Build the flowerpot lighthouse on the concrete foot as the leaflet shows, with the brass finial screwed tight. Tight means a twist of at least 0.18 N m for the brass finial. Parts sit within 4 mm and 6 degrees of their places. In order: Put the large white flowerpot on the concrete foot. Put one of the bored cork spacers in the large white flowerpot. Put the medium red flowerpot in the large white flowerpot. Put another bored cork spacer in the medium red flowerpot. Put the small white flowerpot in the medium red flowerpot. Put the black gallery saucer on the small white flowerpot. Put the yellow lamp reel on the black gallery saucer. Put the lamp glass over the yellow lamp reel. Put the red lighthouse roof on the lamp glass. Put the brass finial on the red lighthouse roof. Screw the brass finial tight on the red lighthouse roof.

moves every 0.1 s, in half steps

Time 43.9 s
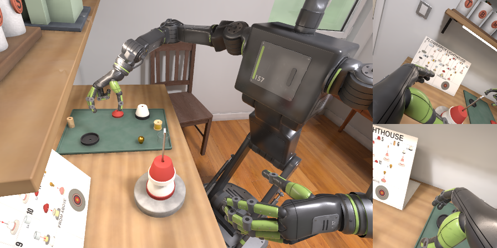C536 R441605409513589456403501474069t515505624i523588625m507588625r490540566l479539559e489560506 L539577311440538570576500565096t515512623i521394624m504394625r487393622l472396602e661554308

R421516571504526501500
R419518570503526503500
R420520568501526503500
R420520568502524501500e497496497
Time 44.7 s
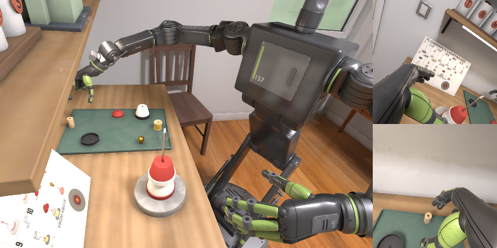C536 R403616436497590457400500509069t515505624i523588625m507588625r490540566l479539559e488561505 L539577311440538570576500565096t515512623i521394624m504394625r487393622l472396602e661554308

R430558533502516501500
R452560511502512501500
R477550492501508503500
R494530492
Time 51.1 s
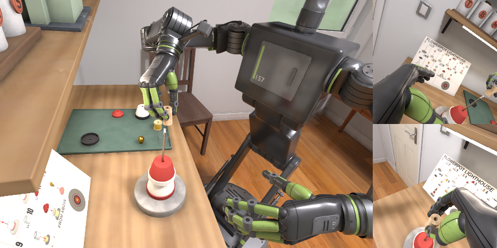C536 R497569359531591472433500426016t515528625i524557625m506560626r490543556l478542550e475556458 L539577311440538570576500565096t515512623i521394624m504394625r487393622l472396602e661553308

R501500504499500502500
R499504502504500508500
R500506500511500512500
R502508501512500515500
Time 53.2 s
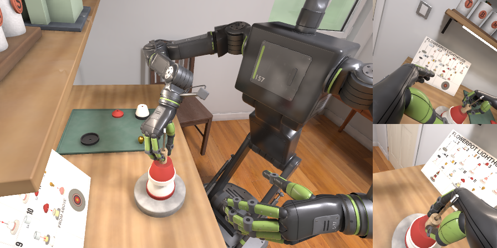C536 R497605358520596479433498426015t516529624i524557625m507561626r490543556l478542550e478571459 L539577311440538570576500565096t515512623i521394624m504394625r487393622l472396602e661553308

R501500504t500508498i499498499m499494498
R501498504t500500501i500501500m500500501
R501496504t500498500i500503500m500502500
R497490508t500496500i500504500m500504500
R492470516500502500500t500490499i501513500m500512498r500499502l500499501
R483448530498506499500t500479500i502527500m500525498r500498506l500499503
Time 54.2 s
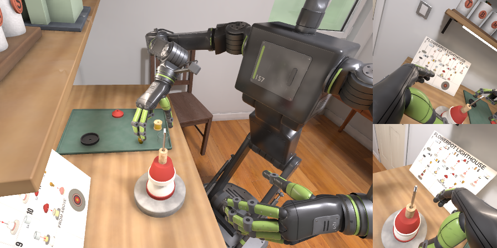C536 R489595376520595475426498433086t515497624i524598625m507597625r490540562l479539556e478564478 L539577311440538570576500565096t515512623i521394624m504394625r487393622l472396602e661553308

R471518606495518496500r500500504l501499502
R472524607494518498500l501499503
R475528606494518498500
R475530606495520496500
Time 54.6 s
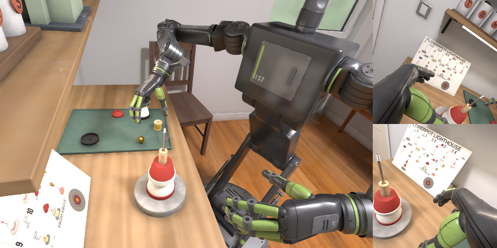C536 R483600396518593469418497443086t515497625i524597625m507597625r490540566l479539559e488558505 L539577311440538570576500565096t515512623i521394624m504394625r487393622l472396602e661553308

R475530606495522496500
R477530606495522496500
R479530605495520496500
R479528607495520496500
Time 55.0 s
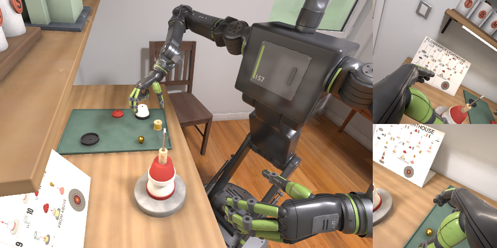C536 R477607421514591462409497459086t515497625i524597625m507598625r490540566l479539559e503544523 L539577311440538570576500565096t515512623i521394624m504394625r487393622l472396602e661553308

R478528609495522496500e569442545
R479526607495522496500
R477522606494520498500
R479522607497518497500e566482531
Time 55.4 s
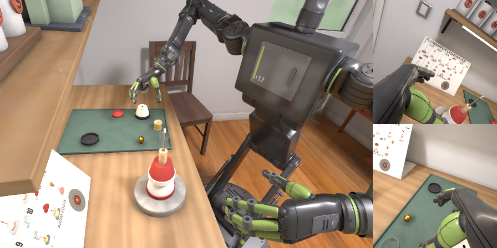C536 R471613443510589456403498474086t515497625i524597625m507598625r490540566l479539559e517533531 L539577311440538570576500565096t515512623i521394624m504394625r487393622l472396602e661554308

R479522607497518497500e568500531
R479522605496516499500e559502524
R479528607497516497500e544498515
R478534596497514497500e525504508
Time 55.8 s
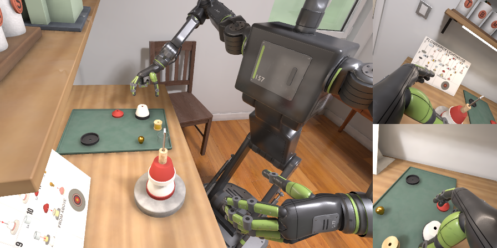C536 R466619467506587452401499487086t515497625i524597625m507598625r490540566l479539559e530532536 L539577311440538570576500565096t515512623i521394624m504394625r487393622l472396602e661554308

R484542554498510499500e508530507
R493546515498506499500e502552507
R497530495e499542504
Re501514503
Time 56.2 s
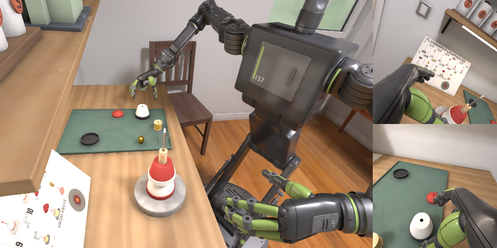C536 R463627473504586449400500492086t515497625i524597625m507598625r490540566l479539559e531540538 L539577311440538570576500565096t515512623i521394624m504394625r487393622l472396602e661554308

hold
hold
R502498501
hold
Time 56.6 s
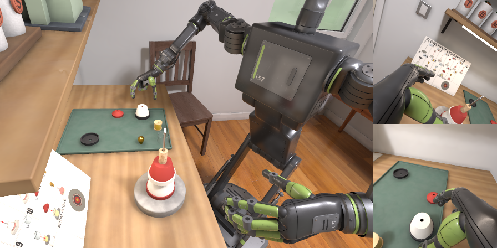C536 R463627473504587450400500492086t515497625i524597625m507598625r490540566l479539559e531540538 L539577311440538570576500565096t515512623i521394624m504394625r487393622l472396602e661553308

R499504496t500504500i500494500m500494500
R497516491
R497528484t500504500i500495500m500494501
R497538478t500504500i500494500m500494501
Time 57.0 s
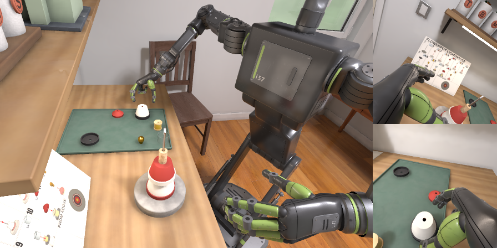C536 R463632471504586450400500492075t515501625i523591625m507591625r490540566l479539559e530545538 L539577311440538570576500565096t515512623i521394624m504394625r487393622l472396602e661553308

R498542476t500504500i500494500
R499540477t500504500i500494500m500495500
R500532481t500504500i500494500m500495500
R501520485t500504500i500495500m500495500
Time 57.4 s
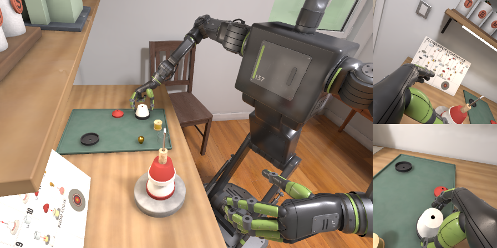C536 R462640466504586450400500492064t515505625i523584625m507585626r490540566l479539559e529556537 L539577311440538570576500565096t515512623i521394624m504394625r487393622l472396602e661553308

R501510492t500504500i500495500m500495500
Rt500504500i500495500m500494500
R502500501t499504500i500495500m500499500
Rt499504500i500495500
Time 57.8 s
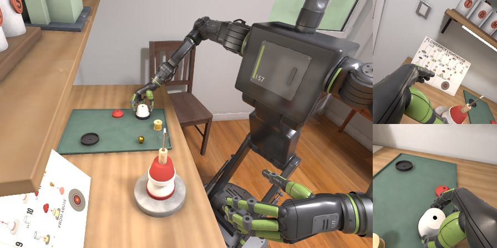C536 R462641465504586450400500492054t515510625i523577625m507581626r490540566l479539559e529558537 L539577311440538570576500565096t515512623i521394624m504394625r487393622l472396602e661553308

Rt500499500i500495500
Rt500501500i501500500m500498499
Rt500511499i500496499m499493498r500500499l500501499
Rt501522497i499492498m499489497r500500497l500500498
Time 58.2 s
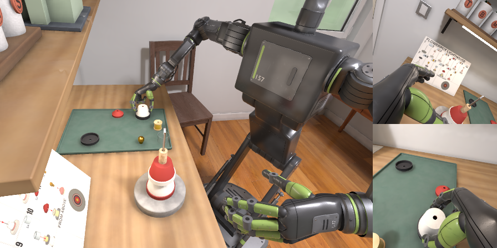C536 R462641465504586450400500492051t515512624i524575625m506580625r490540565l479539559e529558537 L539577311440538570576500565096t515512623i521394624m504394625r487393622l472396602e661553308

Rt502527495i498488498m499487497l501500497
Rr500500497l501500497
Rt501527495i499487498m500485497r500500497
Rr500500497l500500498
